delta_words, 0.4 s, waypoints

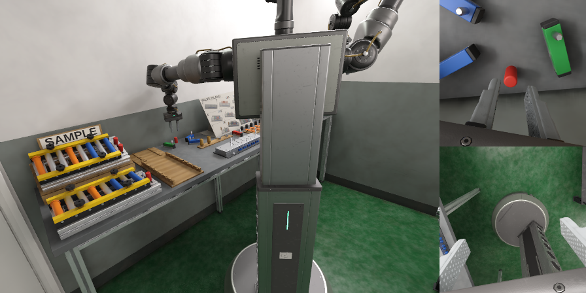R 534 102 1096, 0 100 0, 72 0 -69, 110. L -328 425 1394, -4 100 9, -92 0 -40, 31. Base. Camera 525, -3 38 93, 100 7 0

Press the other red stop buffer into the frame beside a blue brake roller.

R right 0 L left 2 down 23 away 11 ccw 2 B500500500
